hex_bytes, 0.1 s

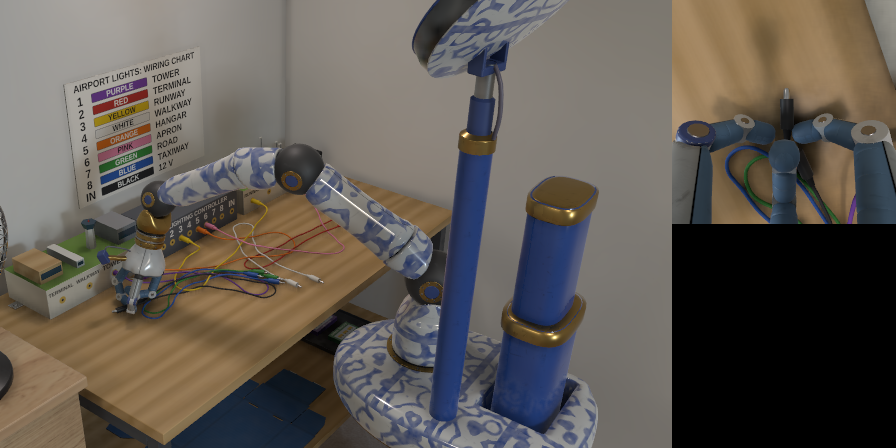R -396 961 1413, -24 95 -22, -3 22 98, 21, tips 0 -18 132, 16 8 133, 18 -10 95. Base. Camera 960, 2 46 89, 100 -4 0

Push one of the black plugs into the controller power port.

800800800800800800DE280080D80D7E77F97F3800800800800800800
